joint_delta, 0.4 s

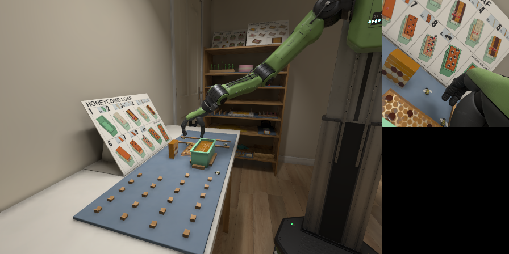R joints 10 39 62 -61 64, 432 -598 83, -8 -9 -99, 35 -93 6, 67, tips 15 6 124, 23 88 126, 7 87 126, -10 40 66. Torso joints 886. Base. Camera 1085 -89 330, -76 -61 -25, -62 78 -1

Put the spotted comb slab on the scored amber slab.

R547467354619484499t500500500i500500500m500500500r500500500 B500500500
